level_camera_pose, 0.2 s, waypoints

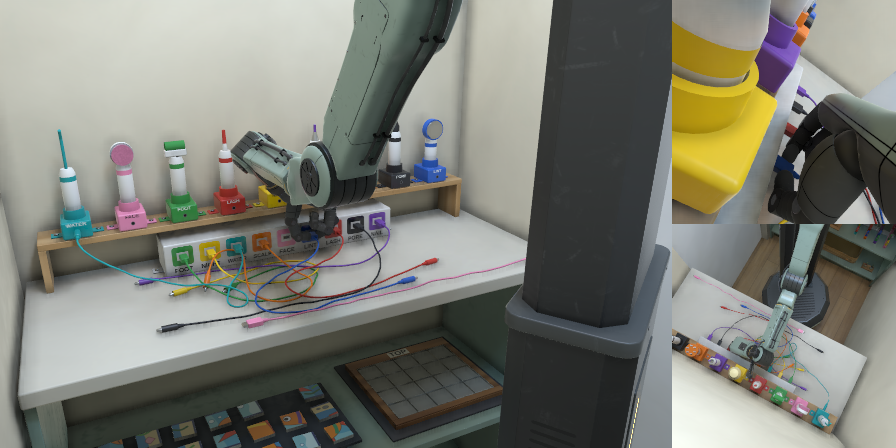R -57 498 1237, 4 100 5, 93 -5 36, 2, tips 21 41 128, 24 71 130, 8 54 76, -14 52 68. Base. Camera 533, -1 35 94, 100 2 0
R486624559504600505593495536002t500500500i500500500m500500500r500500500 B500500500

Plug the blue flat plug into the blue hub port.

R484624562502600507595495530000t506523488i505477485
